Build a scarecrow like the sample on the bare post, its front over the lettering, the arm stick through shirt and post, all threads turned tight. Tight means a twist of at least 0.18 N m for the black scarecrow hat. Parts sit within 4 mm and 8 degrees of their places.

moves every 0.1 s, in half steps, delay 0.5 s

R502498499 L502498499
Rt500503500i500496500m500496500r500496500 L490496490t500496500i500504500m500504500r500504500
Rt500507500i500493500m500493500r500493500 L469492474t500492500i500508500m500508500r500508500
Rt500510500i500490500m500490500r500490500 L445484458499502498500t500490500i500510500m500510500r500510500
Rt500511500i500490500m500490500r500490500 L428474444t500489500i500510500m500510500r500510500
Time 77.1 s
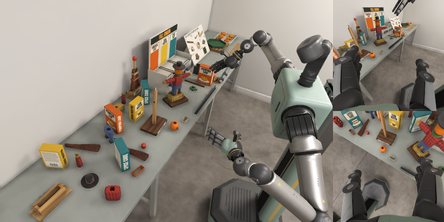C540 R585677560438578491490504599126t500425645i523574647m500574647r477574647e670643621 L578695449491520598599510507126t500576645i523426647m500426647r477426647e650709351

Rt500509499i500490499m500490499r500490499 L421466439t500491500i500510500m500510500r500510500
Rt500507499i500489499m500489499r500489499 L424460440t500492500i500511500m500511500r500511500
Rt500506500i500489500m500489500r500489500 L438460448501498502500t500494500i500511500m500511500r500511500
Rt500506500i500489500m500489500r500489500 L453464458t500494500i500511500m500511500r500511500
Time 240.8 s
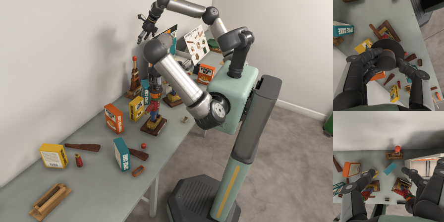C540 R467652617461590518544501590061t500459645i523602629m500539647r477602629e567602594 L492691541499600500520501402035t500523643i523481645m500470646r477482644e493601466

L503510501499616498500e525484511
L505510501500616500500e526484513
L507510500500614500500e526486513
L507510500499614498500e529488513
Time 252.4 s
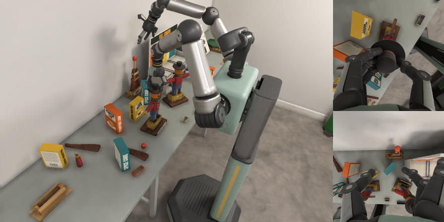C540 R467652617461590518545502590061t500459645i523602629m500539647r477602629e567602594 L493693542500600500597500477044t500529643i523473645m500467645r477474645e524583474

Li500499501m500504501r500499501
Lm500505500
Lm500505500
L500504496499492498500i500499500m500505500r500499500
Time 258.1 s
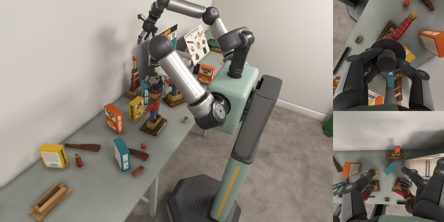C540 R467652617461590518545501590061t500459645i523602629m500539647r477602629e567602594 L491693543502600500400502503035t500523643i523480645m500470646r477487643e497597468

L506516494500554500500
L505516493500542500500
L503516494500530500500
L503516494498524501500
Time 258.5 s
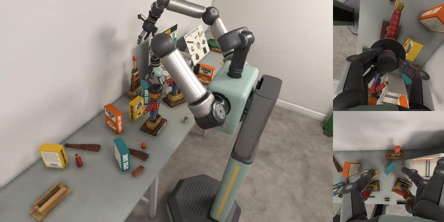C540 R467652617461590518545501590061t500459645i523602629m500539647r477602629e567602594 L491693543502600500407502537034t500523643i523480645m500470646r477487643e500595469

L503516494498522501500
L502516492500522500500
L502516492500524500500
L501500497500498500500
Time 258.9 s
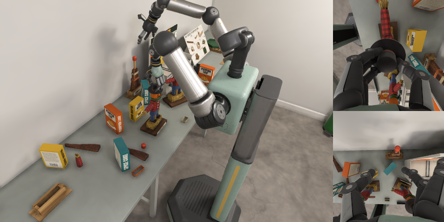C540 R467652617461590518545502590061t500459645i523602629m500539647r477602629e567602594 L492693543502600500424501565034t500523643i523480645m500470646r477487643e502594469

hold
hold
L501500497
hold
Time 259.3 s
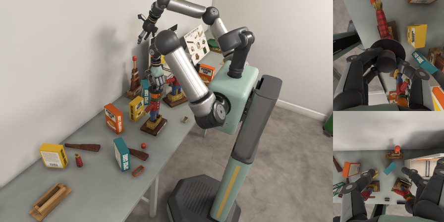C540 R467652617461590518545502590061t500459645i523602629m500539647r477602629e567602594 L492693543502600499435502576034t500522643i523480645m500470646r477487643e503593470

hold
L500508496
L500518496
L501520497501508502500
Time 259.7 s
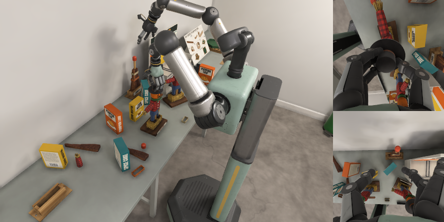C540 R467652617461591518544501590061t500459645i523602629m500539647r477602629e567602594 L492693543502600499431502573034t500522643i523480645m500469647r477486643e503594470

L501520497501514502500
L500518496500518500500
L500518496500520500500
L501518495501518502500
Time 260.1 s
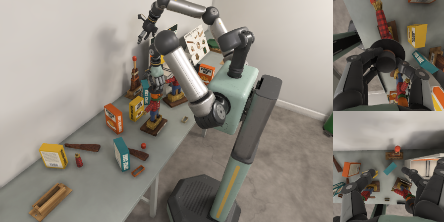C540 R467652617461590518545502590061t500459645i523602629m500539647r477602629e567602594 L492693543502600499432502573034t500522643i523479645m500469646r477486643e502594470

L501518495503514501500
L501516495502510499500
L500516496500510500500
L499500498500498500500
